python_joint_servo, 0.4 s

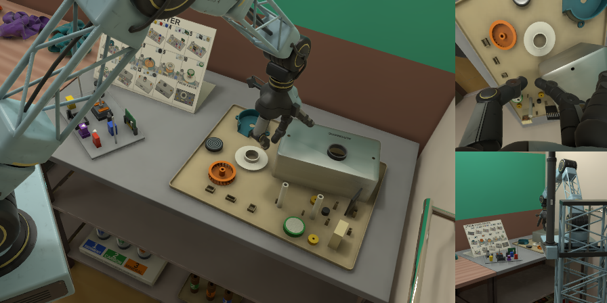R joints 2 37 16 98 -16 48 7, 742 107 1010, 1 -5 -100, 97 26 0, 14, tips 0 -19 176, 30 125 157, 0 17 178, -30 125 157. Torso joints 551. Base. Camera 196 -561 1823, 37 59 -72, 89 -44 9
arm.servo_j([0.030, 0.638, 0.280, 1.707, -0.286, 0.838, 0.127])
arm.gripper.move(0.014)
arm.move_thumb(0.000, -0.019, 0.176)
arm.move_index(0.030, 0.125, 0.157)
arm.move_middle(0.000, 0.017, 0.178)
arm.move_ring(-0.030, 0.125, 0.157)
torso.move(0.551)
base.move(0.000, 0.000, 0.000)

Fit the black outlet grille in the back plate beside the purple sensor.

arm.servo_j([0.030, 0.674, 0.196, 1.622, -0.230, 0.858, 0.314])
arm.move_thumb(0.000, -0.020, 0.176)
arm.move_index(0.030, 0.125, 0.156)
arm.move_middle(0.000, 0.018, 0.178)
arm.move_ring(-0.030, 0.124, 0.158)
